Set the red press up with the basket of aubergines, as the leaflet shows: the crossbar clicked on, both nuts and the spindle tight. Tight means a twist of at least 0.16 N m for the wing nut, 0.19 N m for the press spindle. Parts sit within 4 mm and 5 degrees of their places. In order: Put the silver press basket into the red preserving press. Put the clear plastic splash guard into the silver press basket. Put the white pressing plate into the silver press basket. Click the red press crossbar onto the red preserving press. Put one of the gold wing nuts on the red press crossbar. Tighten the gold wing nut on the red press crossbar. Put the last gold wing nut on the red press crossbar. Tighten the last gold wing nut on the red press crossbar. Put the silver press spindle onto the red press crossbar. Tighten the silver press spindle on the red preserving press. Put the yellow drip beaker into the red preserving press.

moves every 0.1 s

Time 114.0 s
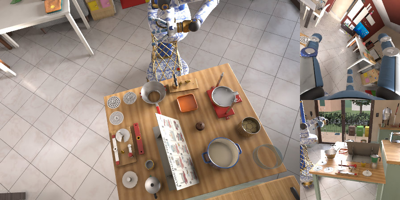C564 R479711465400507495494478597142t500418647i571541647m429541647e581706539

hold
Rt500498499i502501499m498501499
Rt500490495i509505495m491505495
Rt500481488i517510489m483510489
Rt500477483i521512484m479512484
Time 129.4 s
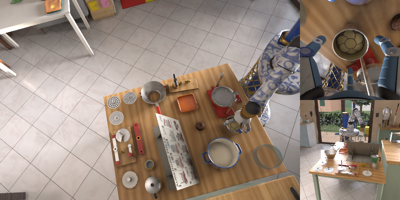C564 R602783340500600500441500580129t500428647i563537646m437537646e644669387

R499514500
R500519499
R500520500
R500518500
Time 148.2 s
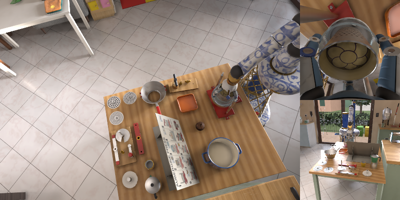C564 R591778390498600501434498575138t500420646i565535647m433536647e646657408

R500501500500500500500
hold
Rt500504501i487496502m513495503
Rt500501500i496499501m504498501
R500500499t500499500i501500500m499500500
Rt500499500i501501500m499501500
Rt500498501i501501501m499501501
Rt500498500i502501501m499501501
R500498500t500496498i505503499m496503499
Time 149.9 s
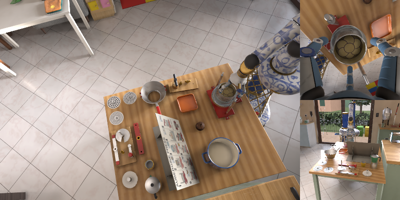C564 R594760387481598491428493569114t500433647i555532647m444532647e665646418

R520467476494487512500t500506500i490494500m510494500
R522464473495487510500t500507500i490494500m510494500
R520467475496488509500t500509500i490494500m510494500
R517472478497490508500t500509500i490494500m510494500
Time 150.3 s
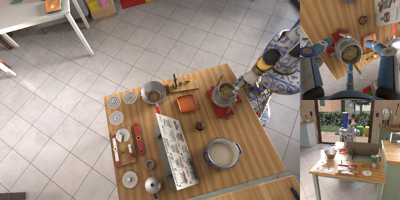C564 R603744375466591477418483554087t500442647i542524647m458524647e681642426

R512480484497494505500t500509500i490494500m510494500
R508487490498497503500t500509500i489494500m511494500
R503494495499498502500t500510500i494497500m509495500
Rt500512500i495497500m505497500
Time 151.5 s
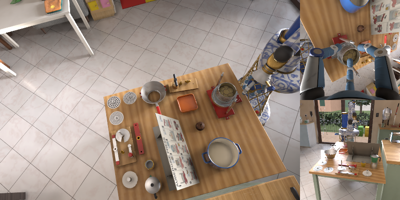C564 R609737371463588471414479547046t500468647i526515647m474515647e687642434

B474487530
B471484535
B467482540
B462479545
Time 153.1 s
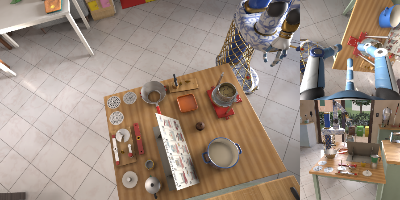C564 R653737418487588455403479486045t500469647i526515647m474515647e679642515

B452473557
B454474555
B457477551
B461479547
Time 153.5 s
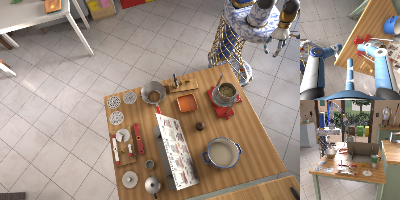C564 R658737433494588453406479473045t500469647i526515647m474515647e668642534

B464481542
B469483536
B472486532
B478489526
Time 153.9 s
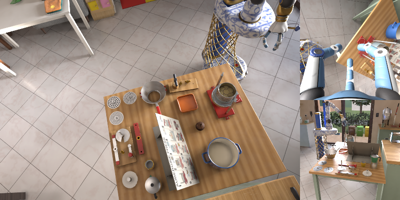C564 R661737446500588453411479460045t500469647i526515647m474515647e659642546

B483491521
B488494514
B493497508
hold
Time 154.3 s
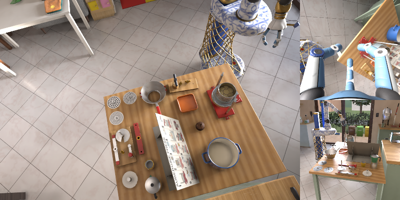C564 R661737451502588453412479456045t500469647i526515647m474515647e655642550

B500498500
B500495499
B500492499
B500491499
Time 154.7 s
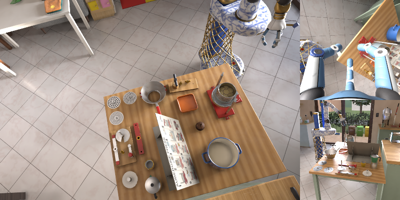C564 R660737450502588453412479456045t500469647i526515647m474515647e654642550

B499489498
B499486498
B499483498
B499480498
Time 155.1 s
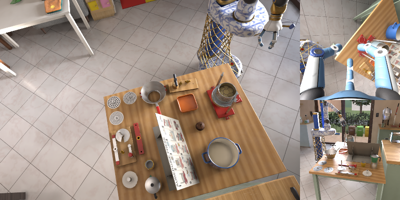C564 R654737448502588453412479457045t500469647i526515647m474515647e648642548

B499478497
B499476497
B499474497
B499471497
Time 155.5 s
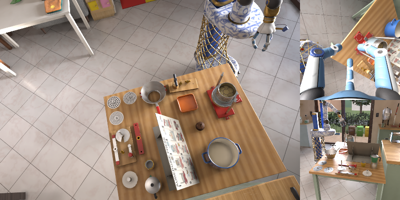C564 R643737444502588453412479458045t500469647i526515647m474515647e638642544

B499469497
B498467496
B498465496
B498463496
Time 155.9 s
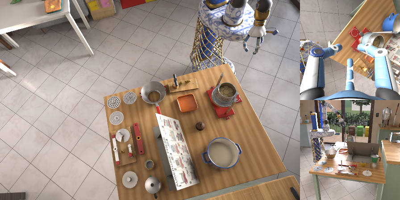C564 R629737440501588453411479459045t500469647i526515647m474515647e625642539

B498461496
B498459495
B498457495
B498455495
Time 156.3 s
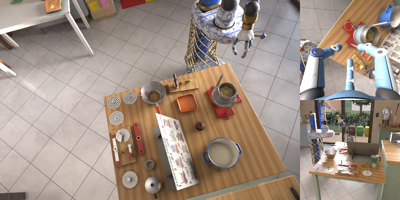C564 R611737434501588453411479460045t500469647i526515647m474515647e608642534

B498454494
B497452494
B497450494
B497449494
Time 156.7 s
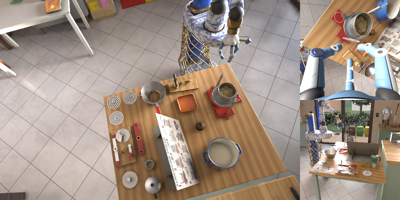C564 R589737427500588453410479461045t500469647i526515647m474515647e589642527

B498448494
B497446494
B497445494
B497444494
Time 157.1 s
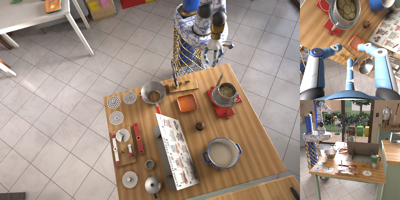C564 R565737421499588453409479463045t500469647i526515647m474515647e567642521

B497442493
B497441493
B497441493
B497440493
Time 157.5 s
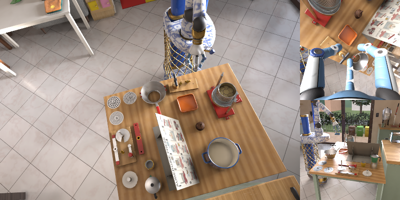C564 R542737415498588453409479465045t500469647i526515647m474515647e542642514

B497440493
B497439493
B497439493
B497438493
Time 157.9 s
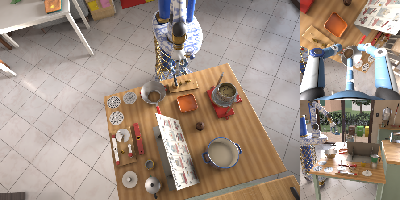C564 R512737407497588453408479467045t500469647i526515647m474515647e517642507

B496437493
B496437493
B497437493
B497438492
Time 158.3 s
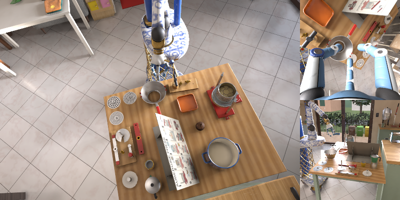C564 R483737401496588453407479469045t500469647i526515647m474515647e490642501

B497439492
B497439493
B497438494
B496439493
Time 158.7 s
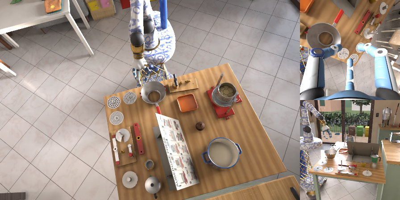C564 R455737395495588453407479471045t500469647i526515647m474515647e464642495

B496439493
B497441493
B497440493
B497441493
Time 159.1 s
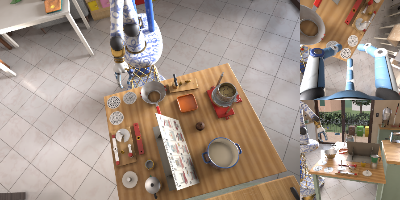C564 R427737391494588453406479473045t500469647i526515647m474515647e439642490

B497443493
B497444493
B497445494
B497446494
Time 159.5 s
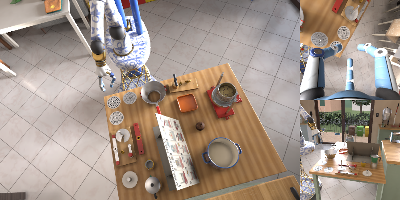C564 R404737387493588453406479474045t500469647i526515647m474515647e415642486

B498447494
B498450494
B497450494
B497452494
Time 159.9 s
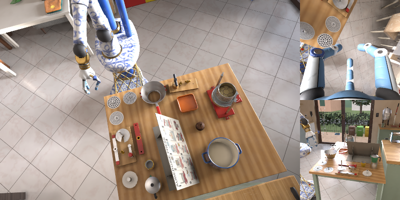C564 R377737384492588453405479476045t500469647i526515647m474515647e392642482

B498454495
B498455495
B498458495
B498459495
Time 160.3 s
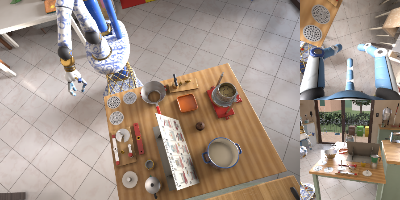C564 R359737381492588454405479477045t500469647i526515647m474515647e373642480

B498461496
B498462496
B498465496
B498467496
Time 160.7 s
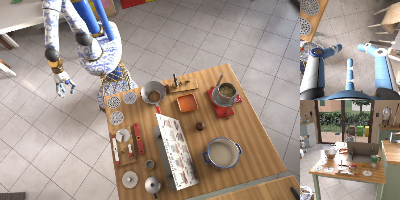C564 R339737380491588454405479479045t500469647i526515647m474515647e357642478

B499470496
B499472497
B499474497
B498476497
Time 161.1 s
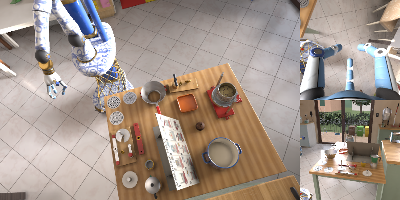C564 R326737378491588454404479480045t500469647i526515647m474515647e345642476

B499478497
B499481498
B499483498
B499486499
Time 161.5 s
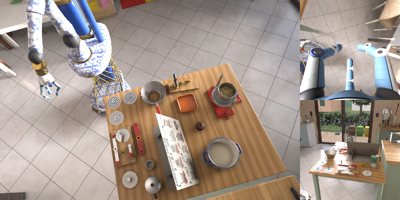C564 R317737378490588454404479480045t500469647i526515647m474515647e336642476

B500488499
B500491499
B500493499
B500496499
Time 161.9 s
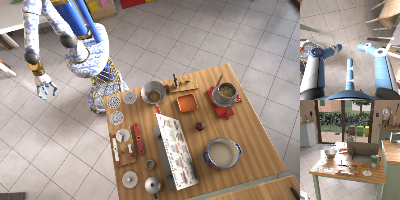C564 R312737377490588454404479481045t500469647i526515647m474515647e332642475

B500498500
B502497503
B506492510
B512485518
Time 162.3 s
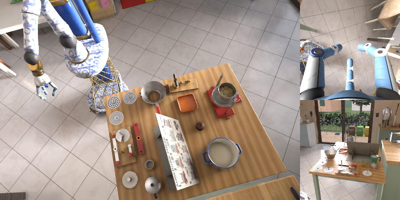C564 R312737376490588454404479480045t500469647i526515647m474515647e330642474

B518478526
B524473532
B529468539
B533463545
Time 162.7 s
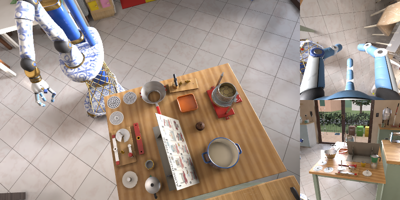C564 R313737363495588453407479471045t500469647i526515647m474515647e323642463

B536459550
B540455555
B544452559
B547449563
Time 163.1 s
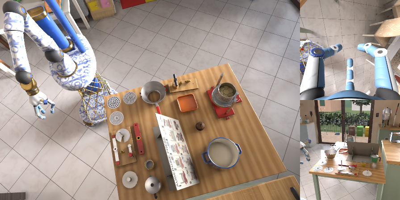C564 R318737342503588453413479456045t500469647i526515647m474515647e312642442

B547449564
B548448565
B549447566
B548447565
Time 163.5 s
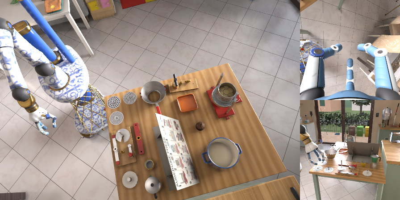C564 R329737319512588454423479440045t500469647i526515647m474515647e303642415

B547449564
B545452560
B542454557
B539457553
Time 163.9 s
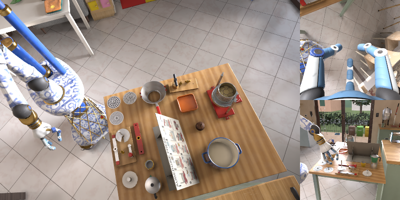C564 R341737301519588457433479428045t500469647i526515647m474515647e300642389

B535460549
B531465543
B526470536
B521476529
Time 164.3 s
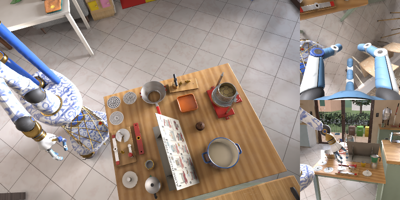C564 R355737286525588460445479419045t500469647i526515647m474515647e301642370

B515482522
B510488514
B505494507
hold
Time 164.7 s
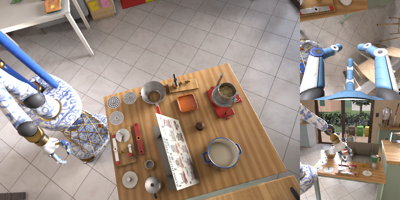C564 R360737282527588461449479417045t500469647i526515647m474515647e302642363

hold
hold
hold
R507505497500499500500
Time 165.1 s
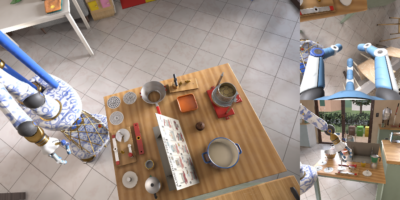C564 R360737282527588461449479417045t500469647i526515647m474515647e302642363

R515511495
R526519491500497500500
R534525489500496500500
R540529487500495500500
